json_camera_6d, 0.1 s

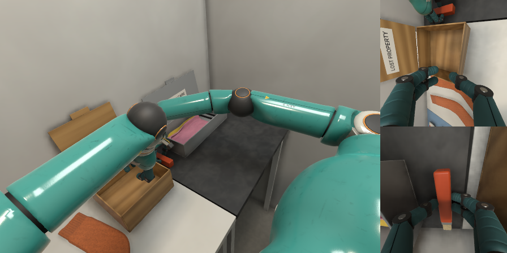R -123 124 823, 3 72 69, -60 57 -56, 22, tips 0 -18 144, 12 21 146, -12 21 146. L -150 120 536, -31 55 77, 73 66 -18, 20, tips 0 19 146, 12 -18 147, -12 -18 147. Base. Camera 1392, -11 -81 -57
{"right": {"position": [-0.123, 0.124, 0.823], "rotation": [0.798, 0.399, -0.452, -0.602, 0.567, -0.562], "gripper": 0.022, "thumb": [0.000, -0.018, 0.144], "index": [0.012, 0.021, 0.146], "middle": [-0.012, 0.021, 0.146]}, "left": {"position": [-0.150, 0.120, 0.536], "rotation": [0.606, -0.512, 0.609, 0.733, 0.656, -0.178], "gripper": 0.020, "thumb": [0.000, 0.019, 0.146], "index": [0.012, -0.018, 0.147], "middle": [-0.012, -0.018, 0.147]}, "base": [0.000, 0.000, 0.000]}

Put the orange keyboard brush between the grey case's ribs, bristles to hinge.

{"right": {"position": [-0.122, 0.125, 0.824], "rotation": [0.798, 0.399, -0.452, -0.602, 0.567, -0.562], "gripper": 0.007, "thumb": [0.000, -0.006, 0.140], "index": [0.012, 0.010, 0.143], "middle": [-0.012, 0.010, 0.143]}, "left": {"position": [-0.150, 0.120, 0.536], "rotation": [0.606, -0.512, 0.609, 0.733, 0.656, -0.178], "gripper": 0.020, "thumb": [0.000, 0.019, 0.146], "index": [0.012, -0.018, 0.147], "middle": [-0.012, -0.018, 0.147]}, "base": [0.000, 0.000, 0.000]}
